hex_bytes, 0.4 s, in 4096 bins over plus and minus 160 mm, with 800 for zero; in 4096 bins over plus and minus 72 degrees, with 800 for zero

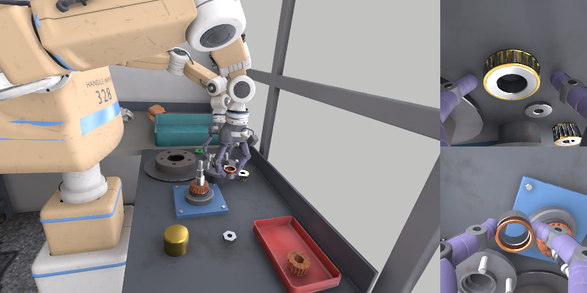R 53 309 567, -1 100 -1, -87 -1 -48, 27, tips 0 -22 145, 0 22 146. L 20 411 878, 2 94 -34, 100 0 5, 72, tips 0 45 146, 0 -44 147. Base. Camera 427, 3 38 92, 100 -8 0

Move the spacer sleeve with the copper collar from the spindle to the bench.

942668B008047F56ECE668008008008008008008008008008008008006B7800800800800800800800800800
